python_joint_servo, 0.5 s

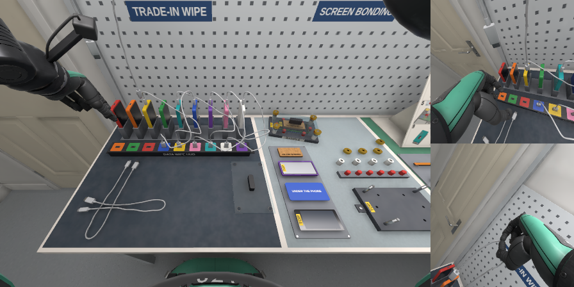R joints 125 -1 -80 66 74 -50 42, 529 239 525, 41 37 -83, 63 55 55, 0, tips 17 39 107, 19 52 108, 7 44 64, -10 42 57, -22 41 52. L joints 126 80 -108 134 64 -82 98, 449 273 245, 18 -22 -96, -78 -63 0, 26, tips 15 -18 124, 15 -75 125, 6 -44 74, -10 -40 66, -21 -39 60. Torso joints 286. Base. Head 0 43. Camera 118 0 489, 67 0 -74, 0 -100 0
right.servo_j([2.182, -0.018, -1.398, 1.149, 1.290, -0.877, 0.729])
right.gripper.move(0.000)
right.move_thumb(0.017, 0.039, 0.107)
right.move_index(0.019, 0.052, 0.108)
right.move_middle(0.007, 0.044, 0.064)
right.move_ring(-0.010, 0.042, 0.057)
right.move_little(-0.022, 0.041, 0.052)
left.servo_j([2.206, 1.401, -1.893, 2.331, 1.124, -1.439, 1.710])
left.gripper.move(0.026)
left.move_thumb(0.015, -0.018, 0.124)
left.move_index(0.015, -0.075, 0.125)
left.move_middle(0.006, -0.044, 0.074)
left.move_ring(-0.010, -0.040, 0.066)
left.move_little(-0.021, -0.039, 0.060)
torso.move(0.286)
base.move(0.000, 0.000, 0.000)
head.move(-0.001, 0.756)

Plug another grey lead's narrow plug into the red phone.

right.servo_j([2.199, -0.034, -1.439, 1.123, 1.291, -0.837, 0.753])
right.move_thumb(0.018, 0.044, 0.104)
right.move_index(0.020, 0.048, 0.105)
right.move_middle(0.007, 0.045, 0.064)
right.move_little(-0.021, 0.040, 0.053)
left.servo_j([2.192, 1.356, -1.896, 2.339, 1.113, -1.455, 1.780])
left.move_thumb(0.015, -0.019, 0.124)
torso.move(0.287)
